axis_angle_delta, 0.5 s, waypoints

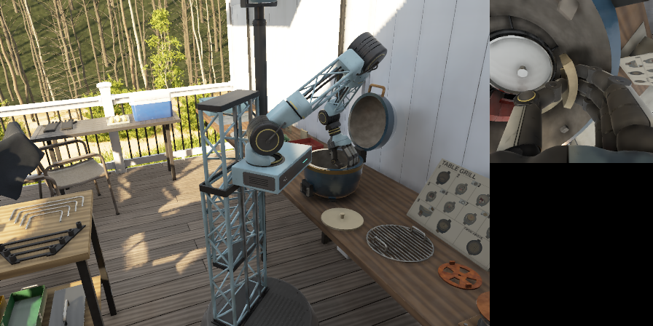R 271 480 164, 42 -13 -90, 89 -13 43, 11, tips 0 -17 175, 30 14 177, 0 17 178, -30 13 177. Base. Camera 690 -1177 894, -49 78 -38, 86 51 -5

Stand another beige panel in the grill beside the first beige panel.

position: 0.0 -0.1 -3.8; rotation: -0.11 -0.99 0.00 2.4; gripper: 0.0; thumb: 0.0 1.3 -0.6; index: 0.0 -0.4 -0.1; middle: 0.0 -1.0 -0.4; ring: 0.0 -0.5 -0.2
base: 0.0 0.0 0.0
